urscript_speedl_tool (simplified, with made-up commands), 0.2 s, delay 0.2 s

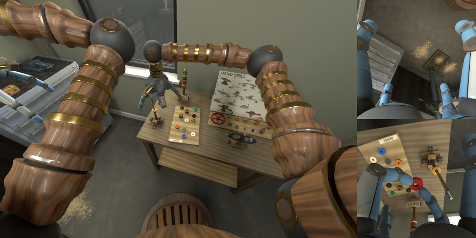R -100 518 524, 0 100 0, -36 0 93, 24, tips 0 -24 163, 120 0 176, 0 20 163, -120 0 176. L -576 333 318, -2 100 5, 88 4 -47, 195, tips 0 110 179, 110 0 179, 0 -110 179, -110 0 179. Camera 761, 0 79 62, 100 0 0

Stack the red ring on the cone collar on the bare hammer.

right: speedl(in_tool([0.080, 0.116, -0.071, 0.00, 0.00, 0.00]), a=5)
right: rq_move(243)
right: set_thumb([0.000, 0.000, 0.000])
right: set_index([0.000, 0.000, 0.000])
right: set_middle([0.000, 0.000, 0.000])
right: set_ring([0.000, 0.000, 0.000])
left: speedl(in_tool([-0.001, -0.002, 0.001, 0.00, 0.00, 0.00]), a=5)
left: rq_move(0)
left: set_thumb([0.000, 0.000, 0.000])
left: set_index([0.000, 0.000, 0.000])
left: set_middle([0.000, 0.000, 0.000])
left: set_ring([0.000, 0.000, 0.000])
